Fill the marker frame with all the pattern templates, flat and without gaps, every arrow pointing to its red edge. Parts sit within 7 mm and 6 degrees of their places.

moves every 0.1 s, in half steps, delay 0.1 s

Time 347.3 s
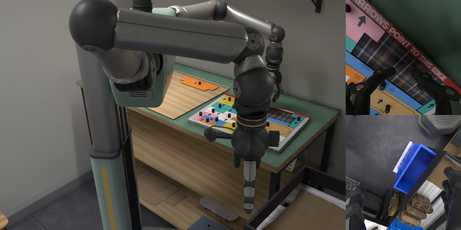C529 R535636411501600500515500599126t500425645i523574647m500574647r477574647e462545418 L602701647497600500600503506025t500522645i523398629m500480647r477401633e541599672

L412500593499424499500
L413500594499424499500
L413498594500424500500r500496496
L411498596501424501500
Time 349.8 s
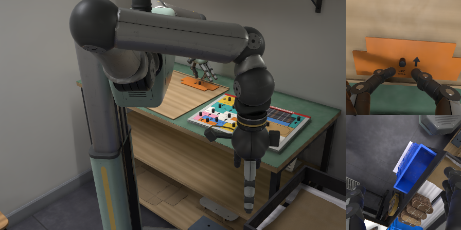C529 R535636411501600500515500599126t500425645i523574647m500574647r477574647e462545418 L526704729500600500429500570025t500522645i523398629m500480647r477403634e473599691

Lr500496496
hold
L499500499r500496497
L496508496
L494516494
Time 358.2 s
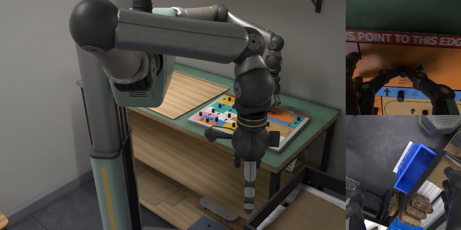C529 R535636411501600500515500599126t500425645i523574647m500574647r477574647e462545418 L602709639497600499576502436011t500515645i523423645m500487647r477422645e545605668

Lt500501500m500500499
Lt500503499m500498499
Lt500507500i500492496m500493500r500492496
Lt500507500i500484491m500492500r500486492
Lt500504500i500483491m500495500r500486492
L500494500t500502500i500484490r500487491
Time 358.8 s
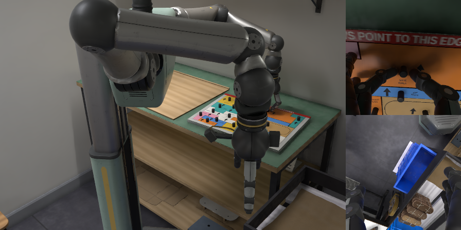C529 R535636411501600500515500599126t500425645i523574647m500574647r477574647e462545418 L602710639497600499576502436022t500520644i523416642m500481646r477416642e545605668

L499472501i500489492r500488491
L497448497i500493494
L495444486r500494495
L491452470e506478497
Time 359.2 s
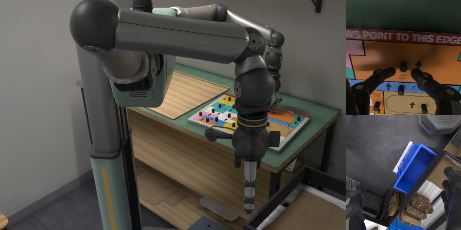C529 R535636411501600500515500599126t500425645i523574647m500574647r477574647e462545418 L602704639497600499576502436025t500522644i523400632m500479646r477401632e544603669

L484452446i500497497e517464489
L479448420r500499499e523452481
L473444399e532444467
L466446386e536448460
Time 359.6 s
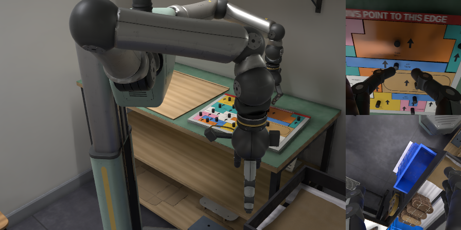C529 R535636411501600500515500599126t500425645i523574647m500574647r477574647e462545418 L599693627497600499576501436025t500522644i523400631m500479646r477398629e546596668

L465458382e542458449
L465476382e547476439
L466488380e550488430
L467496382e550482419
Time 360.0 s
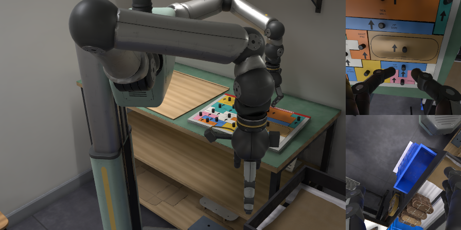C529 R535636411501600500515500599126t500425645i523574647m500574647r477574647e462545418 L592684601498600499577502436025t500522644i523400631m500479646r477398629e554586657

L466498380499500501500e549484412
L465498379e545492408
L466500383e539500408
L467498382
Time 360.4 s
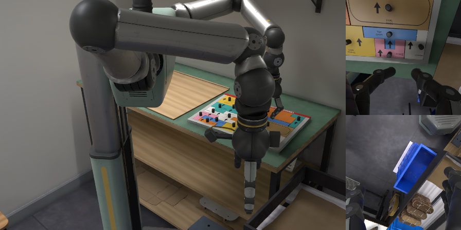C529 R535636411501600500515500599126t500425645i523574647m500574647r477574647e462545418 L586684575497600500577502436025t500522644i523400631m500479646r477398629e565584639

L467498382
L467500385
L473498399
L474498415e505494412
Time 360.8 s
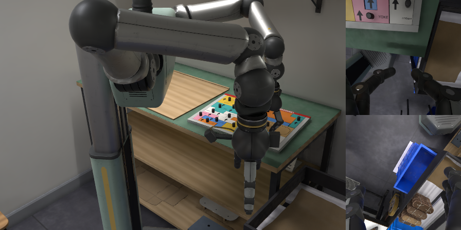C529 R535636410501600500515500599126t500425645i523574647m500574647r477574647e462545418 L579684548497600500577502436025t500522644i523400631m500479646r477398629e571585616

L482498440e499478435
L488498464e497484456
L495498486
L497498497
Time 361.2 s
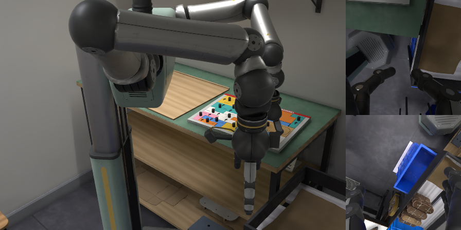C529 R535636410501600500515500599126t500425645i523574647m500574647r477574647e462545418 L575684533497600500577502436025t500522644i523400631m500479646r477398629e571582602

hold
hold
hold
hold
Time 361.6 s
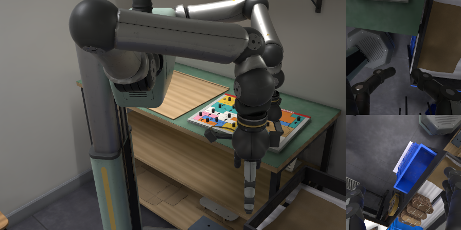C529 R535636411501600500515500599126t500425645i523574647m500574647r477574647e462545418 L575684533497600499577502436025t500522644i523400631m500479646r477398629e571582601

L498500504
L497500506
hold
hold
